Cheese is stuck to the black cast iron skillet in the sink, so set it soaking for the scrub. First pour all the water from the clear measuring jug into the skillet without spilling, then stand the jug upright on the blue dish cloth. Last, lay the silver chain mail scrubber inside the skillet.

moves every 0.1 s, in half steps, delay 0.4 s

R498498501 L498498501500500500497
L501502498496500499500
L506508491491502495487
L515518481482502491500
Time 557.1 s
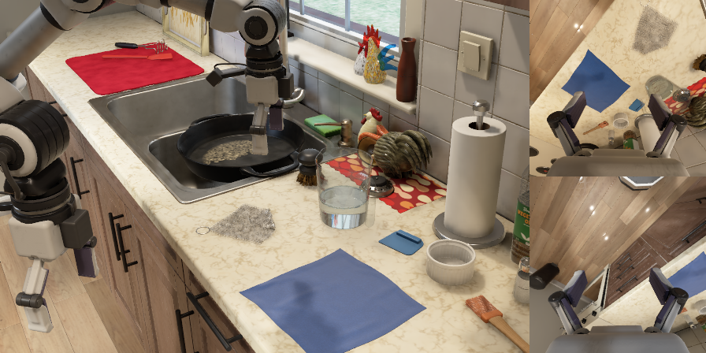C528 R434626411500600500527500596096e366534430 L495626523500600500527500596096e420555543

L527526470470502488482
L540532461460502481500
L552534454454498471480
L562532455454490463500
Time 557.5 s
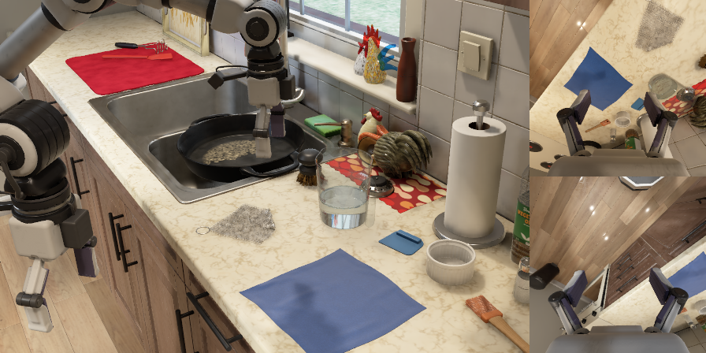C528 R434626411500600500527500596096e366534430 L496627522501600497527503596084e420555544

L568526462460482458485
L572524478469474454500
L574522495479468453493
L569524512493460457500
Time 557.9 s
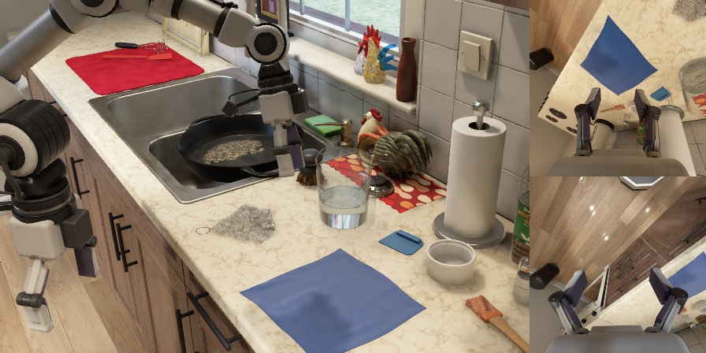C528 R434626411500600500527500596096e366534430 L507635512518592466530527591052e423558547

L561526527504456462500
L551530541516452465500
L541536557524448471500
L528540564530446479500
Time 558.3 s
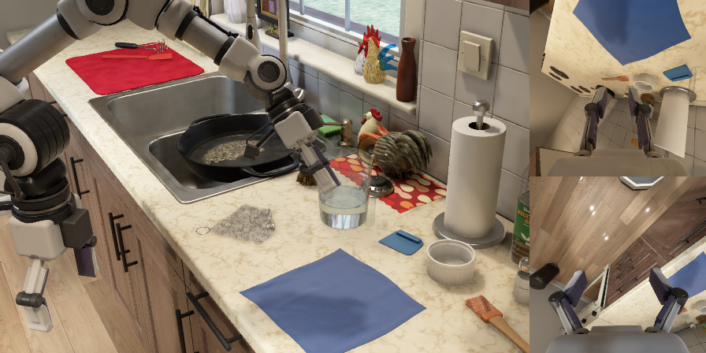C528 R434626411500600500527500596096e366534430 L523641508553573457522537590035e426562548

L513544568532444488500
L493548564530448496500
L482544553526456503500
L479532538521466506500
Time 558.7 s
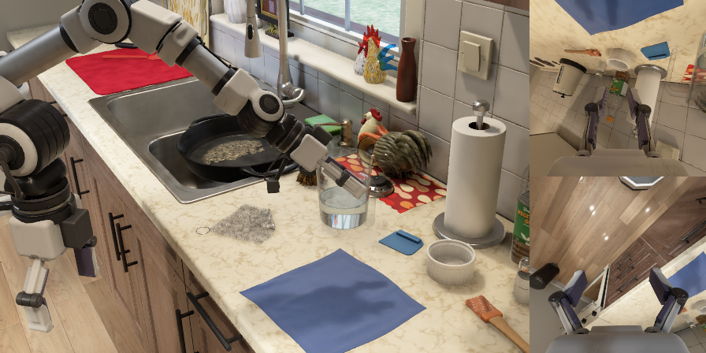C528 R434626411500600500527500596096e366534430 L535648518578561490495522597035e429568542

L481522524513478506500
L486512513508486502500
L492504506504494501500
hold
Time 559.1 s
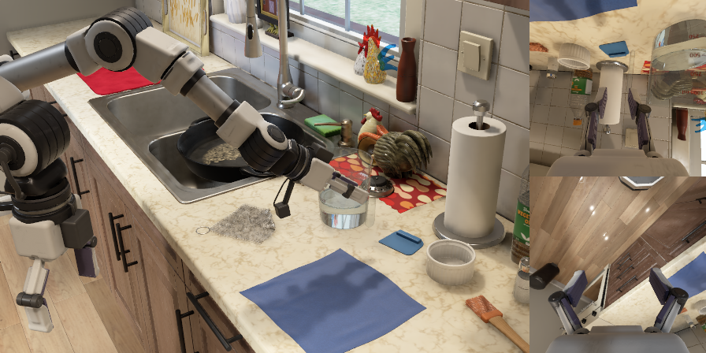C528 R434626411500600500527500596096e366534430 L534658530576559529462503593035e431578535

hold
hold
hold
L495496503
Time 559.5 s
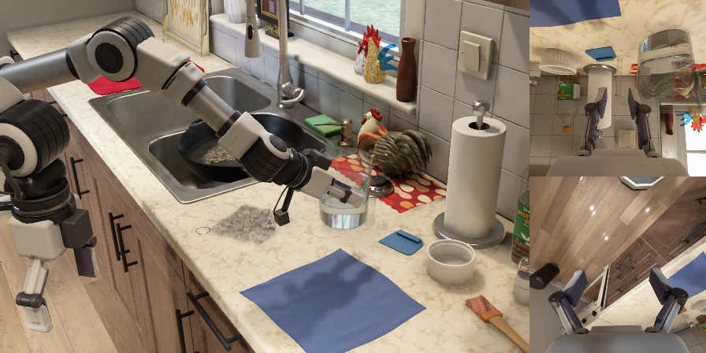C528 R434626411500600500527500596096e366534430 L533661532572559538455497589035e432582532

L493496502
hold
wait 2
L503504505
L508508510
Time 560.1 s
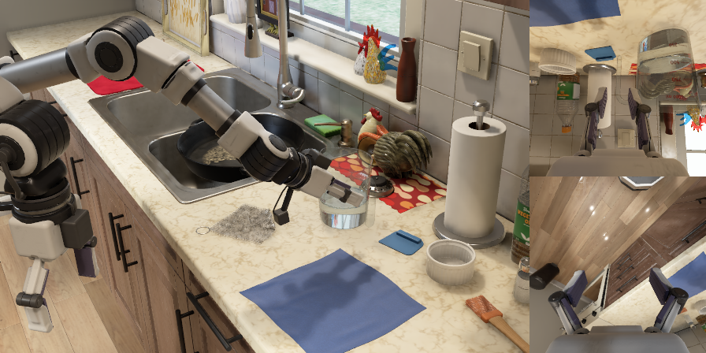C528 R434626411500600500527500596096e366534430 L532660532572559538455497589035e432582532

L518516517
L528522520
L531530523
L533530523
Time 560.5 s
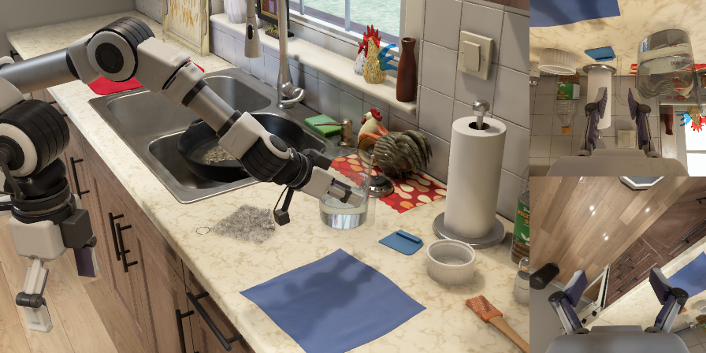C528 R434626411500600500527500596096e366534430 L533661532572559538455497589035e432583532

L530526520
L523520514
L512512509
L505504505
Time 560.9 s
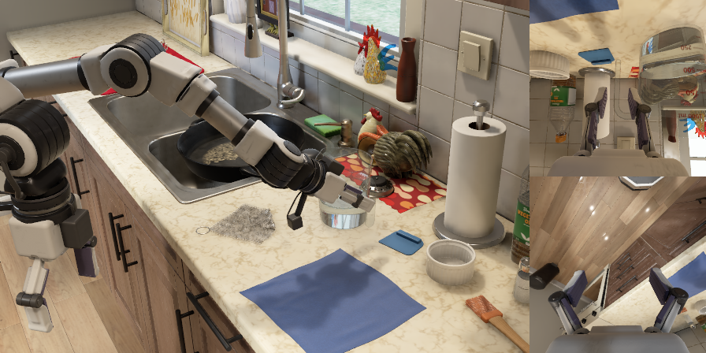C528 R434626411500600500527500596096e366534430 L540667537571559538455497589035e436591535

L501500502501500498500
hold
L496498501
L494496500500500500465
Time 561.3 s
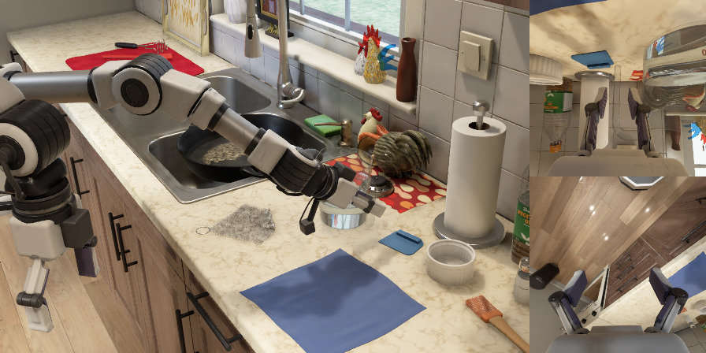C528 R434626411500600500527500596096e366534430 L545671540571559538455497589035e438601538

hold
hold
L495498503
hold
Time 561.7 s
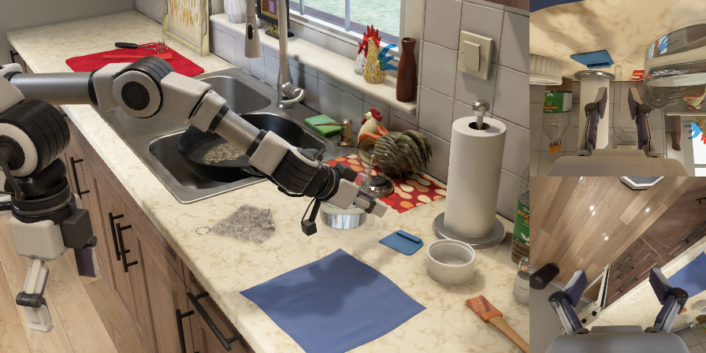C528 R434626411500600500527500596096e366534430 L545671540571559538455497589035e438602538

hold
hold
hold
hold
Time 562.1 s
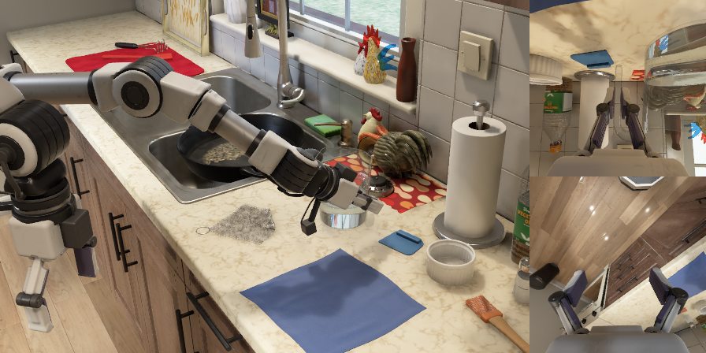C528 R434626411500600500527500596096e366534430 L545671540571559538455497589009e438602538

hold
L495494505
L495488505
L495480505
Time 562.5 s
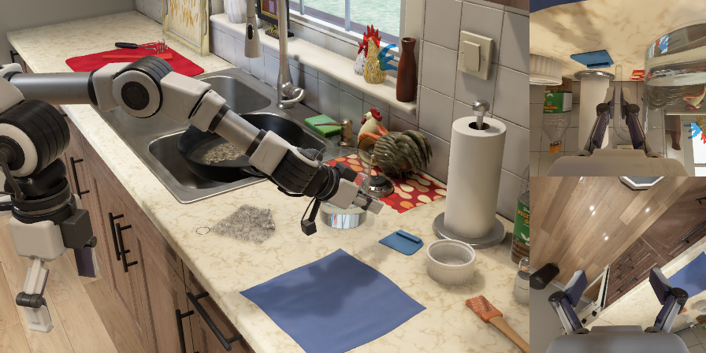C528 R434626411500600500527500596096e366534430 L545671540571559539454497589009e438602538

L495470505
L495458505502498501500
L492450506504496501500
L492444506
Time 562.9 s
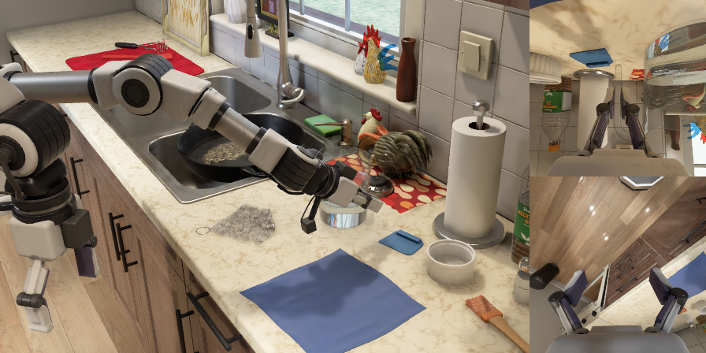C528 R434626411500600500527500596096e366534430 L545670541571559538454498589009e438601538

L492442508504498501500
L493440511504496501500
L493436511502496501500
L493434511502496501500
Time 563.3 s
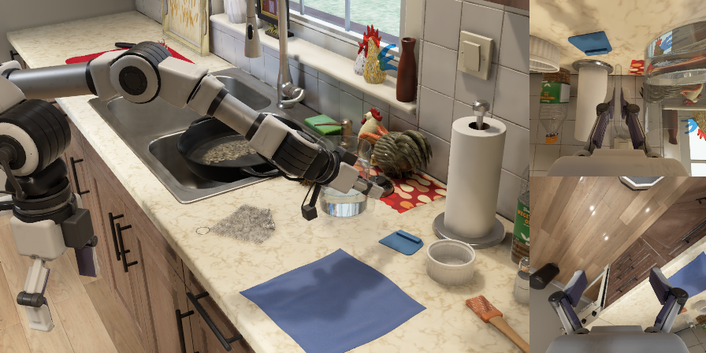C528 R434626411500600500527500596096e366534430 L545662542571559539453499588009e438595539

L495432511504496501500
L495438509
L494448507504498501500
L494462507
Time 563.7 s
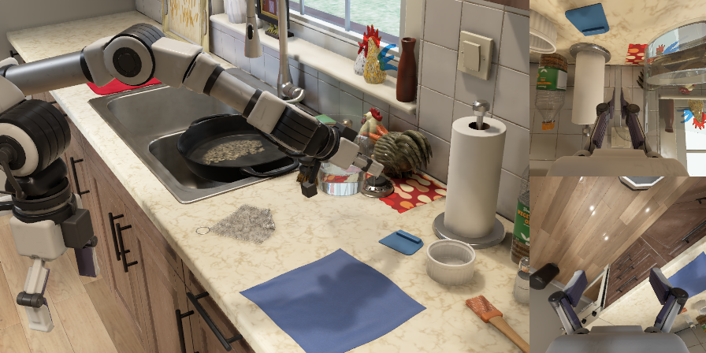C528 R434626411500600500527500596096e366534430 L545650544570559540451499587009e436587540

L493474504502498501500
L493484502
L494492500504500501500
L494496500506500502500
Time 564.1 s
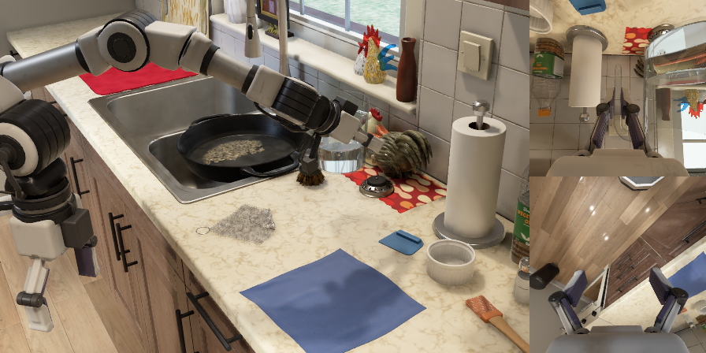C528 R434626411500600500527500596096e366534430 L545638545569559542449498586009e434581541

hold
hold
hold
hold
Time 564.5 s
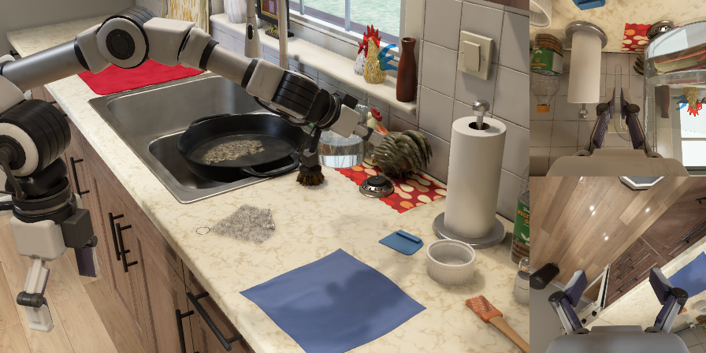C528 R434626411500600500527500596096e366534430 L545636546569559542449498586009e434580542

L492492498
L492492498503500503500
hold
hold
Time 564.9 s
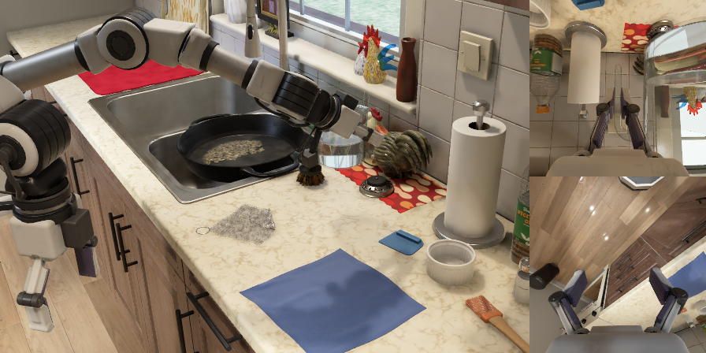C528 R434626411500600500527500596096e366534430 L545637546569559543448498586009e434580542

hold
L492496508504498501500
L490494516504496501500
L490494528502492501500
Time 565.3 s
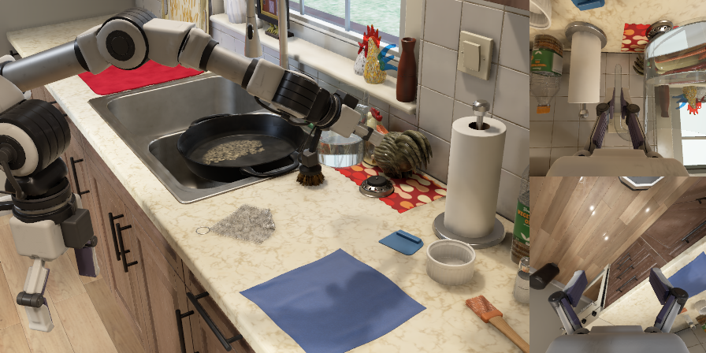C528 R434626411500600500527500596096e366534430 L545636545568559543448497586009e434580541

L489492541502488501500
L487494557502484501500
L485492571502480501500
L482492584502474499500
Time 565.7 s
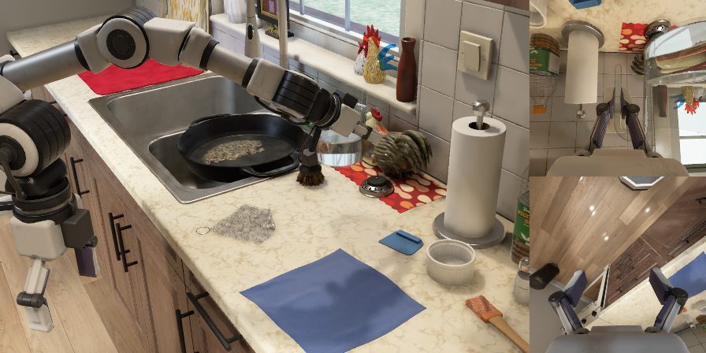C528 R434626411500600500527500596096e366534430 L545636547568559544447497585009e434580542

L481490594502472499500
L480490598501472498500
L477490600499472498500
L475486599499472496500
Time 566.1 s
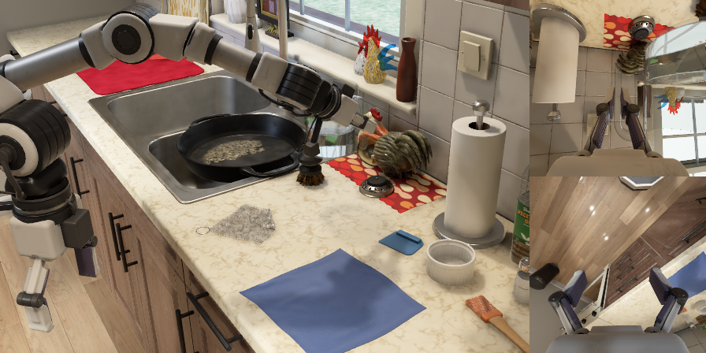C528 R434626411500600500527500596096e366534430 L543636561561559553436499576009e435579547

L475482599500470494500
L475480601498470491500
L475480599496472491500
L474478599497474489500
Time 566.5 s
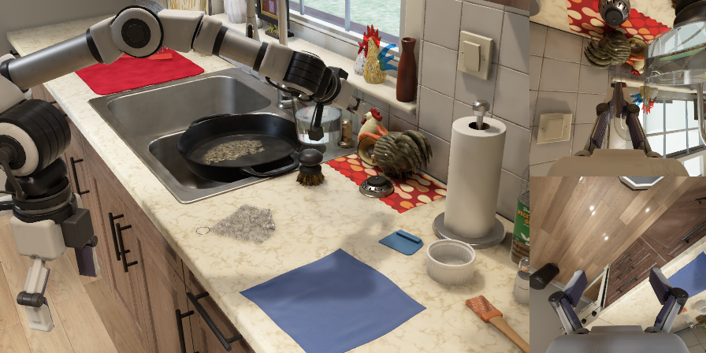C528 R434626411500600500527500596096e366534430 L540635583551559563421503561009e436580557

L470478597497474489500
L468480595497474487500
L469484591498474485500
L468490589498476483500
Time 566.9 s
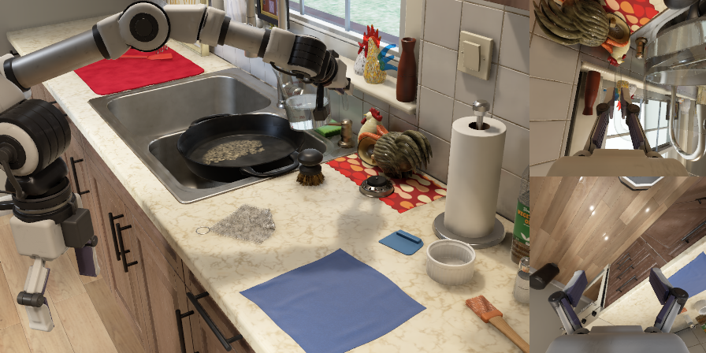C528 R434626411500600500527500596096e366534430 L537632603542558570411510544009e437581568

L467498584499478481500
L465506577498478477500
L464512573497480474500
L461518568499482473500
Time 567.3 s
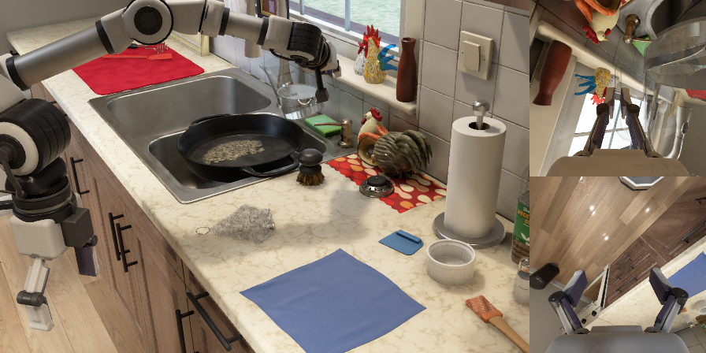C528 R434625411500600500527500596096e366534430 L532629625534556575406523526009e436581579

L460522564499482473500
L460522558499484475500
L460518549500486477500
L465516538501488482500
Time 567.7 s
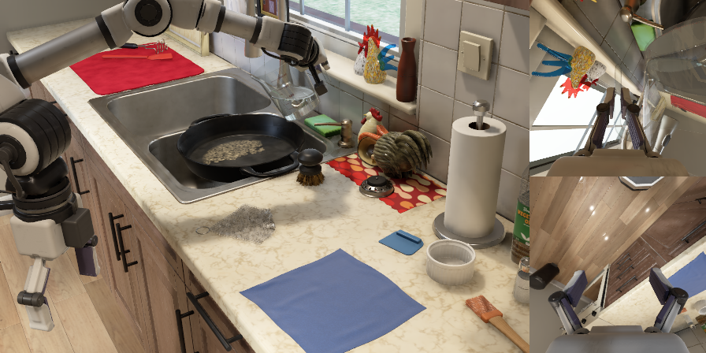C528 R434626411500600500527500596096e366534430 L526632646533551579411544508009e433581590

L469512529501490488500
L476506519500494492500
L483502510500496494500
L489496503
